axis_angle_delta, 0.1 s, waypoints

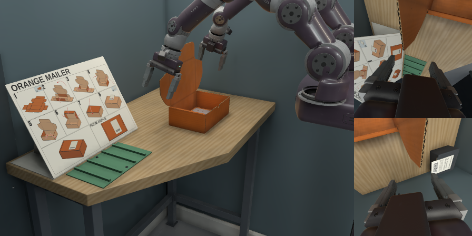R 598 -218 180, 26 -20 -94, 96 0 27, 94. L 596 224 180, 26 21 -94, -96 0 -26, 94. Base. Camera -65 1253 582, 45 -80 -39, -87 -50 1

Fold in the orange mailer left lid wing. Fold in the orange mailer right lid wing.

right position: 0.4 1.1 -0.1; rotation: 0.13 0.18 -0.97 0.4
left position: 0.4 -1.0 -0.1; rotation: -0.68 0.10 0.73 0.4
base: -0.1 -0.1 0.0
